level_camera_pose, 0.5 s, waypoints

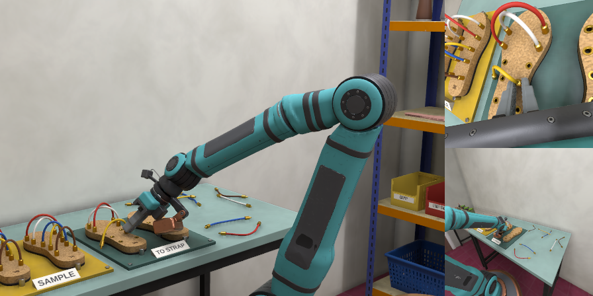R -256 573 1599, -69 73 2, 35 30 89, 11. Camera 627, 0 21 98, 100 -1 0
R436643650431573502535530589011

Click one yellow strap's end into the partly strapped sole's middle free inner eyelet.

R436646650432574501535530589000
